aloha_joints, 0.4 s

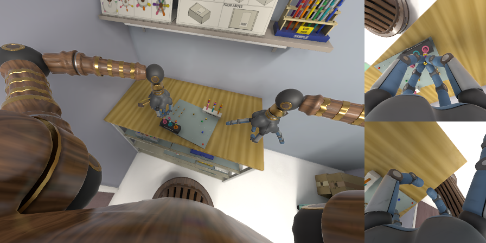R joints 71 95 -107 132 83 -74 -106, 494 -320 990, 0 0 -100, -98 22 0, 18, tips 0 -19 163, 146 0 157, 0 19 163, -146 0 158. L joints 55 94 -105 127 85 -76 -19, 532 222 996, -2 1 -100, 0 100 1, 8, tips 0 14 178, 14 0 178, 0 -13 178, -14 0 178. Torso joints 386. Base. Camera 105 13 1616, 53 11 -84, 19 -98 0
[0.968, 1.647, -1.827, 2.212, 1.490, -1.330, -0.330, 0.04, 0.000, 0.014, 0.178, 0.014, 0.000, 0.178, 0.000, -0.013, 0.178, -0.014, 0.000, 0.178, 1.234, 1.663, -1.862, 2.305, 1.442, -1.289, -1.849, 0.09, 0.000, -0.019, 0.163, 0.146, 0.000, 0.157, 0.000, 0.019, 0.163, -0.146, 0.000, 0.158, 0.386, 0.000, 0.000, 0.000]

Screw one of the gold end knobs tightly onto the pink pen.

[0.968, 1.648, -1.826, 2.213, 1.492, -1.331, -0.378, 0.00, 0.000, 0.010, 0.176, 0.008, 0.000, 0.175, 0.001, -0.006, 0.175, -0.007, 0.000, 0.175, 1.235, 1.664, -1.861, 2.305, 1.443, -1.289, -1.850, 0.09, 0.000, -0.019, 0.163, 0.146, 0.000, 0.157, 0.000, 0.019, 0.163, -0.145, 0.000, 0.158, 0.386, 0.000, 0.000, 0.000]
